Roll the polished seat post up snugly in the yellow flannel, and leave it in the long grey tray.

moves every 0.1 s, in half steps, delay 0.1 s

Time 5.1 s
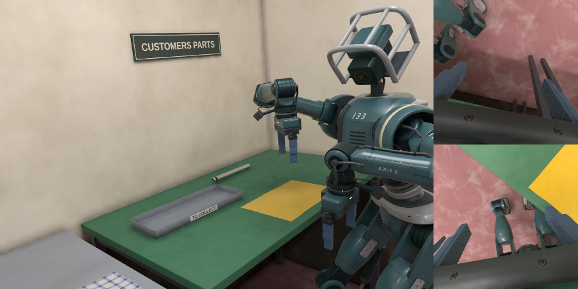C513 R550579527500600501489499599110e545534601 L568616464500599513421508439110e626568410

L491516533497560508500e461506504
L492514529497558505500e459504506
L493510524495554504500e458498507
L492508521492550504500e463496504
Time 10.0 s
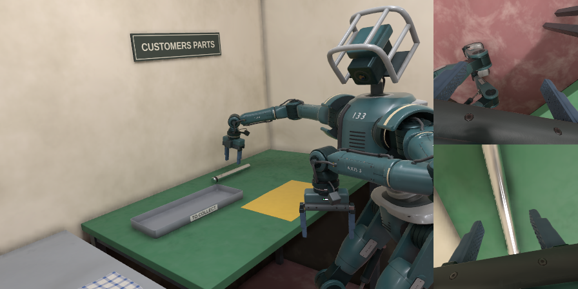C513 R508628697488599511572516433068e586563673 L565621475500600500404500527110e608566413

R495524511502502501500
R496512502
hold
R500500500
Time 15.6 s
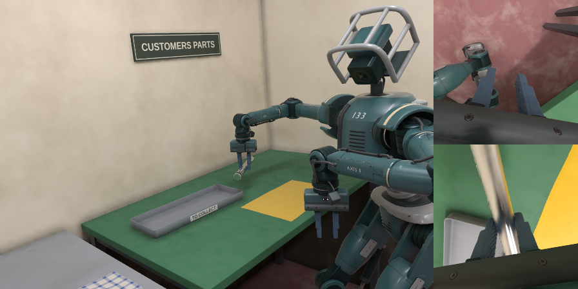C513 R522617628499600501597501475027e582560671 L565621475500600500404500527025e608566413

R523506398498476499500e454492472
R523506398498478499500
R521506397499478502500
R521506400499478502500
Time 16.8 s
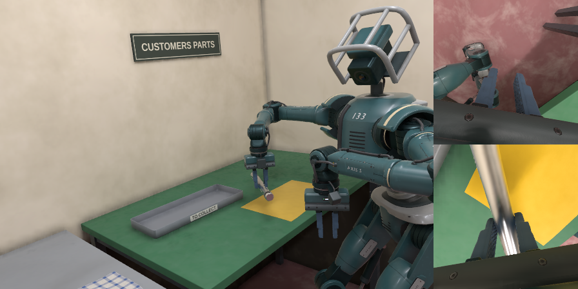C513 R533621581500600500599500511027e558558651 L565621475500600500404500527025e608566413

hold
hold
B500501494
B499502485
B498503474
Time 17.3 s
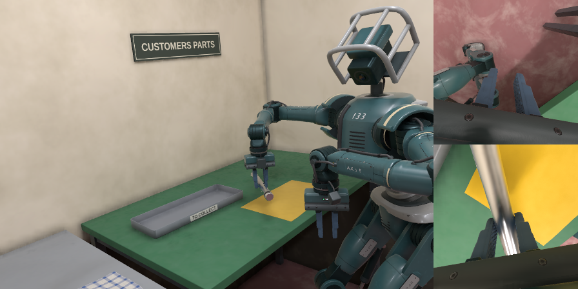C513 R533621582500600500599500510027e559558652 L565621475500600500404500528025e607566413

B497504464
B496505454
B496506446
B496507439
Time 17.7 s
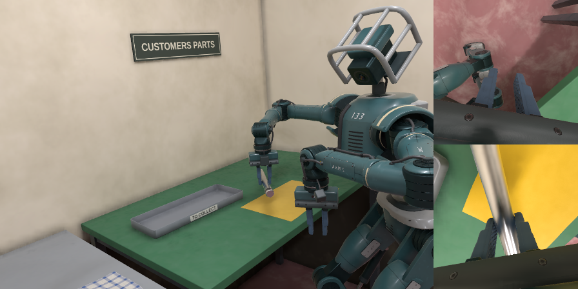C513 R540621593500600500600500498027e577558660 L558621483500600500408500540025e590566417

B495508433
B494509428
B494509425
B495509423
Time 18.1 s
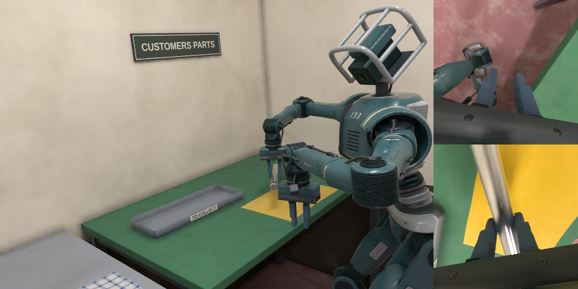C513 R555621609500600500597500476027e607558667 L549621498500600500419500558025e565566427

B495509423
B495509424
B494508427
B495508431
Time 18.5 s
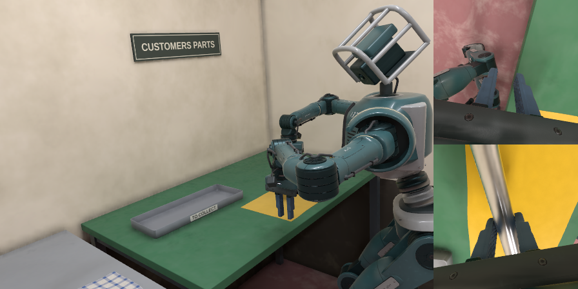C513 R572621621500600500590500457027e631558667 L543621514500600500433500574025e547566438

B495507437
B496507444
B496506452
B497505461
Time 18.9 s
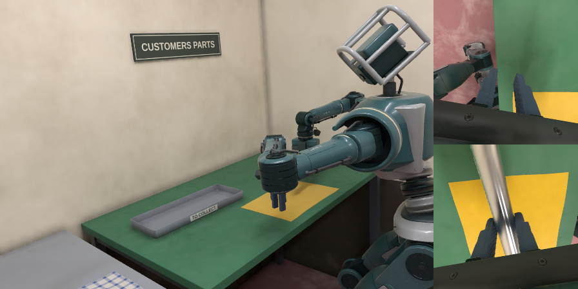C513 R590621629500600500580500440027e657558663 L541621530500600500449500586025e530566455

B498503470
B499502481
B499501491
hold
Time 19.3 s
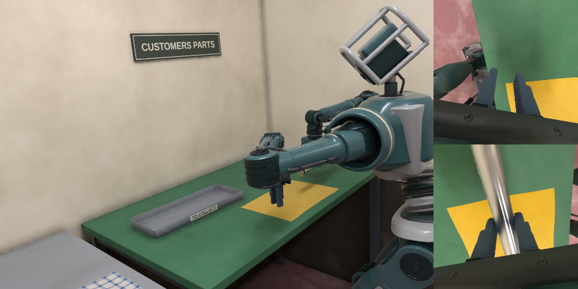C513 R600621632500600500573500432027e670558658 L541621538500600500457500590025e522566465

hold
hold
hold
hold
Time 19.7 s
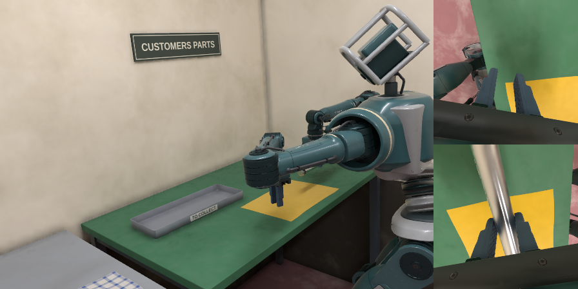C513 R600621632500600500573500432027e670558658 L541621538500600500457500591025e522566464

R492502490 L505502503500504500500
R483508476 L510506507500508500500
R468516458 L516512512500514500500
R458522446 L523516516500518500500
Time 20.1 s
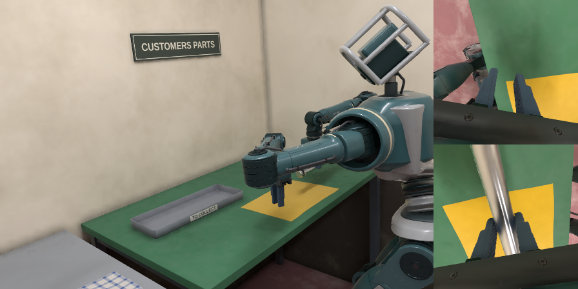C513 R596623626500600500573500432027e664559658 L543622539500600500463500593025e521567467

R452526437 L528518520500520500500
R450528433499502502500 L528518522500522500500
R448528432 L529518521500524500500
R447526433 L529518521500524500500
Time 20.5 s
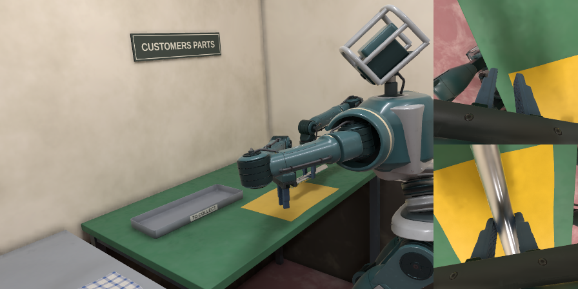C513 R587629614500600500573500431027e650562656 L549626543500600500477500597025e519569473

R450528433e423512468 L529518521500522500500
R452528437 L526520518500520500500
R462528449 L521520515501518498500
R472526463499502502500 L516518512501512498500
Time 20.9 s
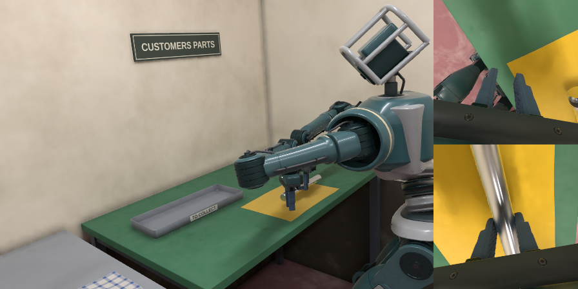C513 R575636598500600500573500431027e630567647 L555631548500600500495500600025e517573483

R485526480 L508516506500506500500
R496526492 L503516502
R500518500 L500512500
R500512500500500500517 L500508500
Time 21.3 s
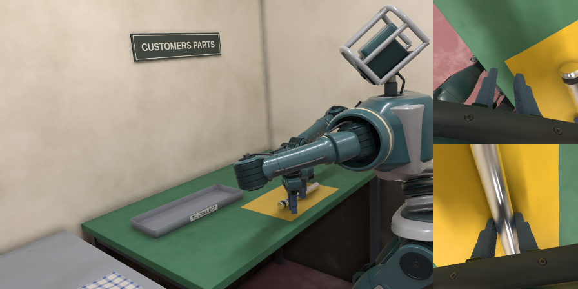C513 R573642596500600500572500431027e628570645 L556634549500600500498500600025e517575484

R500506500
hold
hold
R500498500
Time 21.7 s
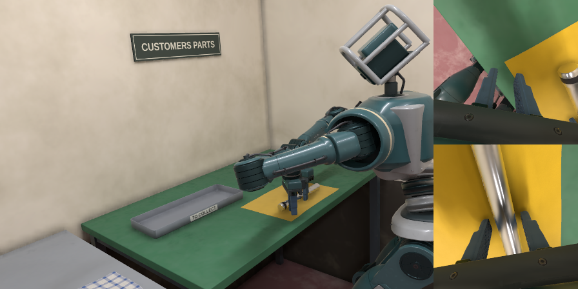C513 R573643596500600500572500431044e627571645 L556635549500600500498500600025e517575484

R500488500
R502474501500498500500
R511462505500494500500
R526456511500488500482
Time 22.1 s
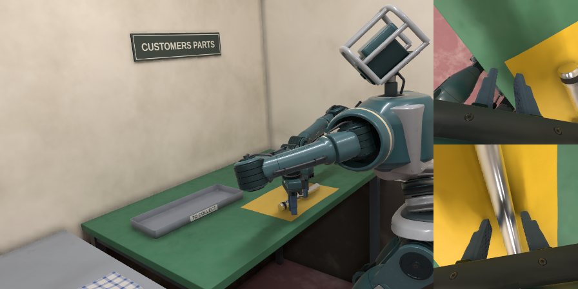C513 R574637596499600500573500432044e629568646 L556635548500600500498500600025e517575484

R551466521500476500500
R574482530501464498500
R590494536501456498500
R597500539500450500500
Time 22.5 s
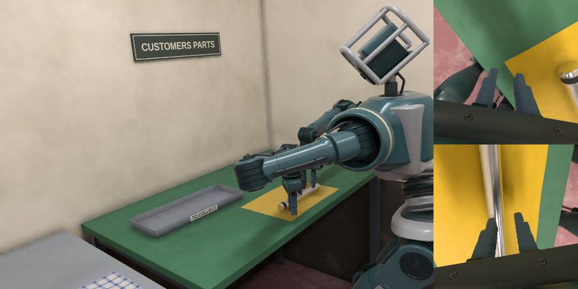C513 R586632601500600500586501449026e638565651 L556635549500600500498500600025e517575484

R602502540500450500500
R599504540501452498500
R591508537501454498500e601490513 L500504500
R579514531501460498500 L500510500
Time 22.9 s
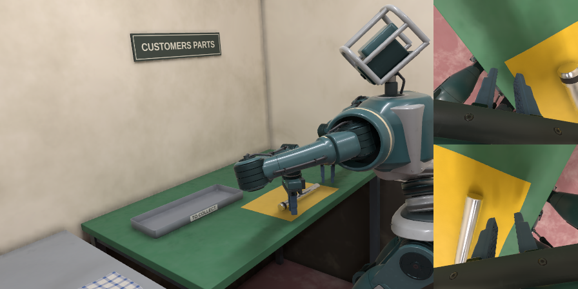C513 R610633611499600500599501489026e667563658 L556635549500600500498500600025e517575484

R554524521500474497500 L500518500
R528534512500486497500 L500526500
R513530506 L500524500
R503522502 L500516500
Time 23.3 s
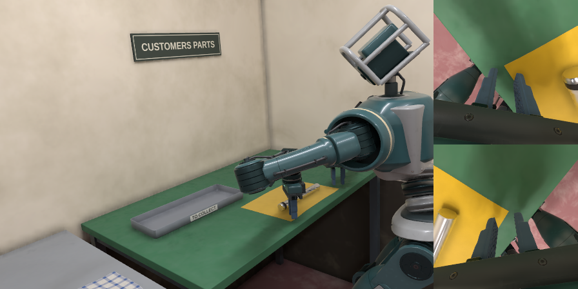C513 R618639614500600500600500502026e676564658 L556639549500600500498500600025e518577484

R500512500 L500508500
hold
hold
R500500500 L500500500
R500506497 L498506503
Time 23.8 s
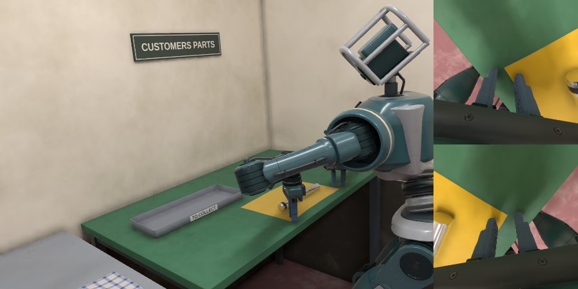C513 R618641614500600500600500502026e676566658 L556641549500600500498500600025e518578484

R500512493 L497512505
R501514496 L497514505
R500514497 L499514502
R500512500
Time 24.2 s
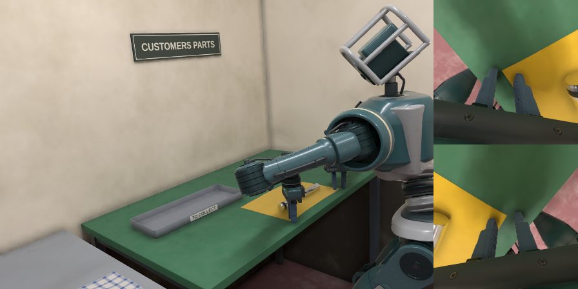C513 R619643613500600500600500502026e675567658 L556642550500600500498500600025e518579485

R500510500
L500508500
R500508500
R500506500 L500506500
hold
R494504501 L499506504
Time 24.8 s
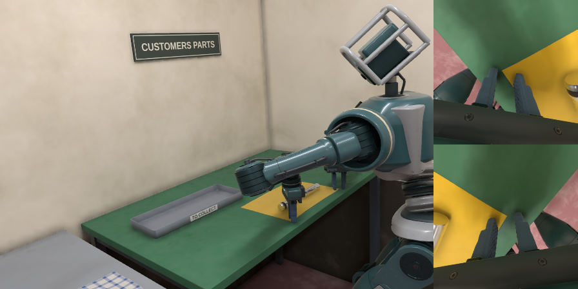C513 R618643613499600500600501502026e675567658 L556642550500600501498499600025e518579485

R487504501501500498474 L499506512497502500475
R483504500 L498504516
R486504500 L500504514500500500500
R493504500498500499500 L500506507
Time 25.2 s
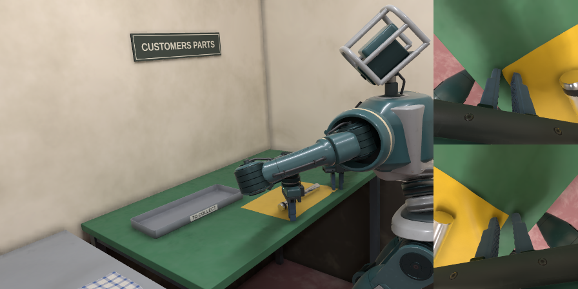C513 R616643613500600500600500502011e672567658 L556642552500600500498500600008e518579488

hold
R502506501
hold
hold
L500498497
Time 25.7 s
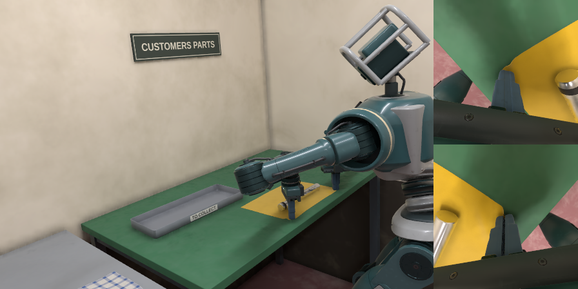C513 R615643613500600500600500502002e672567658 L556642553500600501498499600000e518579488

L501490496498500499526
L500488493
L499492487
L499496487
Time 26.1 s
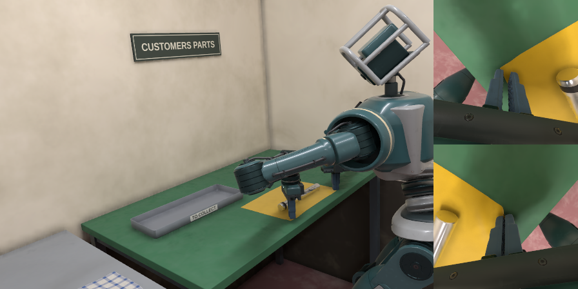C513 R615643613500600500600500502002e672567658 L556640551500600500498500600018e518578486

L500498490
L500500493
hold
hold
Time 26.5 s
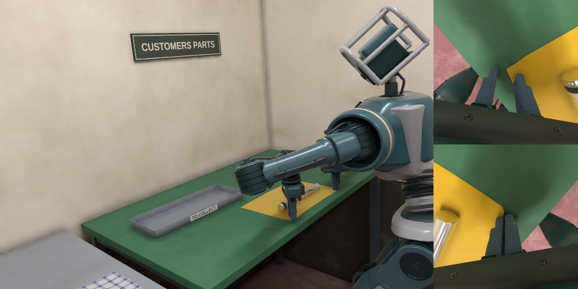C513 R615643613500600500600500502002e672567658 L556640549500600500498500600026e518578485

hold
L499504504
L496508509499498502500
L494512508
L497514505
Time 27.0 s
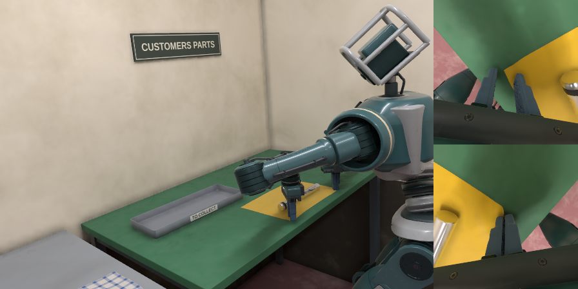C513 R615643613500600500600500502002e672567658 L555642550500600499498501600026e518579486

L499514502
L500512500
L500510500
L500508500
L500506500
hold
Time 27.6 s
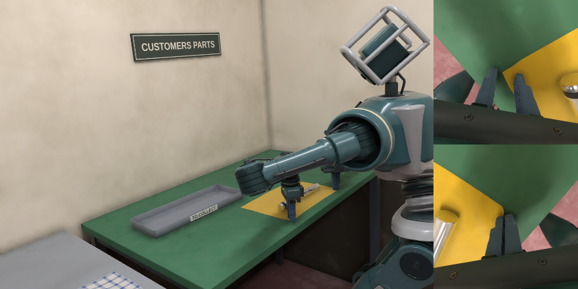C513 R615643613500600500600500502002e672567658 L555642551500600500497500600026e518579486

L500506503
L499506509
L498506513500500500474
L500504514
L499504512
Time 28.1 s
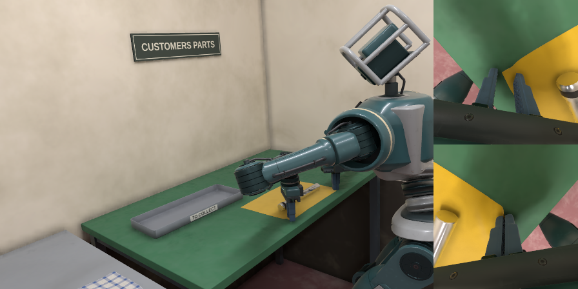C513 R615643613500600500600500502002e672567658 L555642553500600501498499600016e518580488

L499506504
hold
hold
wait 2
R502500501500502500500 L498498499497498500500
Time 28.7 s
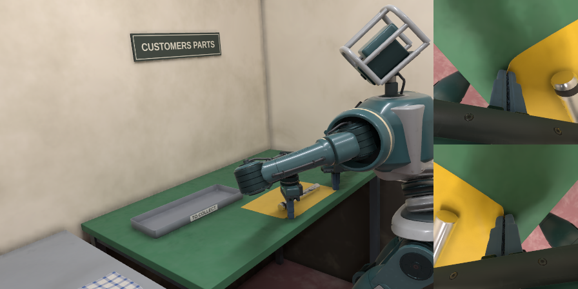C513 R615643613500600500600500502002e672567658 L555642554500600501497499600002e518580489

R500492503501506498500 L497492500497496500500
R497480505501512498500 L495480504500488500500
R493470507500520500500 L494472505500480500500
R488470511500530500500 L489470512500470500500
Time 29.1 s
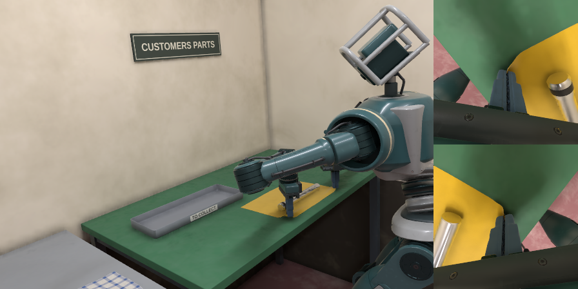C513 R614639614500600500600500492001e672566658 L554638555500600499489500599002e517578490

R482472515500538500500 L486472517500462500500
R478474517500544500500 L482474519500456500500
R479476519500548500500 L482476519499454502500
R479478519500552500500 L481480521499450502500
